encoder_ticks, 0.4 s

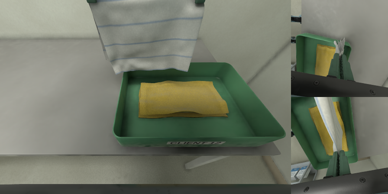R joints 161 13 -94 58 -66 115 -43, 561 -124 322, 0 -10 -100, 100 0 0, 4. L joints 156 16 -84 59 111 -116 -40, 561 121 322, 0 -1 -100, 100 0 0, 5. Torso joints 278. Base. Head 0 52. Camera 229 0 372, 62 0 -78, 0 -100 0
3876,2197,977,2708,1298,3360,1564,4,3820,2225,1093,2723,3305,725,1595,5,278,0,0,2048,2048,2634

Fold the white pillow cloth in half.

3876,2195,977,2706,1298,3361,1564,2,3820,2226,1093,2723,3305,725,1593,4,278,0,-50,2047,2048,2634
